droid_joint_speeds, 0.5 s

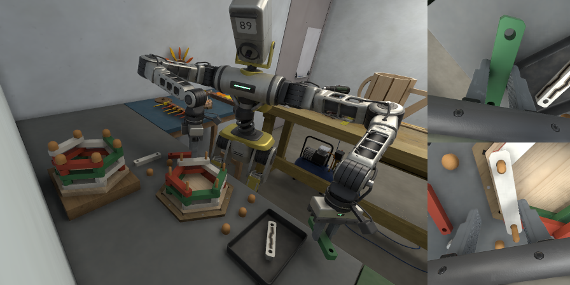R joints 101 24 -102 108 -83 80 -54, 385 -46 126, 0 0 -100, 69 72 0, 50. L joints 104 70 -119 87 95 -74 -132, 443 447 72, 1 0 -100, 54 -84 0, 24. Torso joints 433. Base. Camera 956 367 553, -76 -43 -48, -53 84 9

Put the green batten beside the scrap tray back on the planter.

[-0.02, 0.69, -0.21, 0.74, -0.29, -0.09, 0.07, 0.55, 0.20, -0.13, 0.05, 0.58, 0.00, -0.16, 1.09, 1.00, 0.000, 0.000, 0.000, 0.000]
